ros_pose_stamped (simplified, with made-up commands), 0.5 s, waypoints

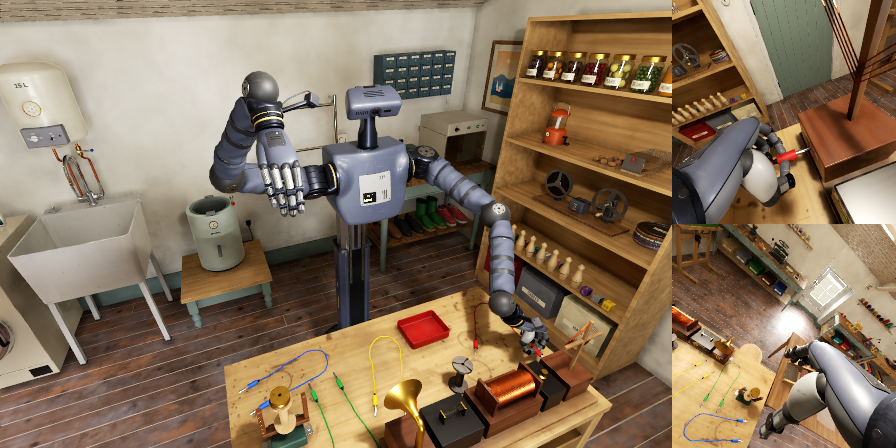R 499 -386 1497, 0 0 -100, 100 0 0, 96, tips 15 -12 123, 21 106 124, 4 106 125, -13 107 122, -28 104 102. L 665 297 889, 34 1 -94, 4 -100 0, 2, tips 18 -34 106, 18 -57 108, 6 -45 62, -10 -43 56, -22 -41 51. Base. Camera 1133 -510 1798, -82 28 -50, 35 94 -4
right_pose: {position: {x: 0.4985, y: -0.3856, z: 1.4973}, orientation: {x: 0.707, y: 0.707, z: 0.000, w: 0.000}}
right_gripper: {position: 0.0960}
right_thumb: {thumb_x: 0.0149, thumb_y: -0.0120, thumb_z: 0.1231}
right_index: {index_x: 0.0211, index_y: 0.1057, index_z: 0.1242}
right_middle: {middle_x: 0.0039, middle_y: 0.1063, middle_z: 0.1253}
right_ring: {ring_x: -0.0126, ring_y: 0.1067, ring_z: 0.1216}
right_little: {little_x: -0.0282, little_y: 0.1044, little_z: 0.1022}
left_pose: {position: {x: 0.6651, y: 0.2969, z: 0.8886}, orientation: {x: -0.985, y: -0.021, z: -0.174, w: 0.003}}
left_gripper: {position: 0.0021}
left_thumb: {thumb_x: 0.0179, thumb_y: -0.0339, thumb_z: 0.1062}
left_index: {index_x: 0.0184, index_y: -0.0571, index_z: 0.1079}
left_middle: {middle_x: 0.0064, middle_y: -0.0448, middle_z: 0.0625}
left_ring: {ring_x: -0.0104, ring_y: -0.0425, ring_z: 0.0560}
left_little: {little_x: -0.0219, little_y: -0.0414, little_z: 0.0510}
base: {forward: 0.0000, left: 0.0000, turn_left: 0.000}

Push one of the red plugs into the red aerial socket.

right_pose: {position: {x: 0.4982, y: -0.3856, z: 1.4978}, orientation: {x: 0.707, y: 0.707, z: 0.000, w: 0.000}}
left_pose: {position: {x: 0.6820, y: 0.2969, z: 0.8888}, orientation: {x: -0.985, y: -0.021, z: -0.174, w: 0.003}}
left_gripper: {position: 0.0000}
left_thumb: {thumb_x: 0.0187, thumb_y: -0.0493, thumb_z: 0.0979}
left_index: {index_x: 0.0215, index_y: -0.0419, index_z: 0.0986}
left_middle: {middle_x: 0.0064, middle_y: -0.0448, middle_z: 0.0635}
left_ring: {ring_x: -0.0106, ring_y: -0.0428, ring_z: 0.0558}
left_little: {little_x: -0.0212, little_y: -0.0405, little_z: 0.0516}
base: {forward: 0.0008, left: 0.0000, turn_left: 0.000}
